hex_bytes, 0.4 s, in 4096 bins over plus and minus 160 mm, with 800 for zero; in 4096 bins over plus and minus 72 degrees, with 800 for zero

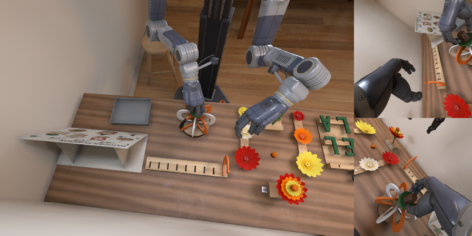R 57 724 399, 1 100 0, 24 0 -97, 35, tips 15 22 125, 24 72 125, 7 72 125, -10 40 65, -22 40 58. L 221 603 239, -8 93 -35, 94 18 28, 63, tips 15 -8 124, 24 -85 126, 6 -86 125, -10 -40 66, -21 -39 59. Base. Camera 908, -3 90 43, 100 4 0

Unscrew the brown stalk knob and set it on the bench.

8148148027F9805D29A238008008008008008008008008008008008008097F3815800800800800800800599800800800800800800800800800800800800800800800800800800
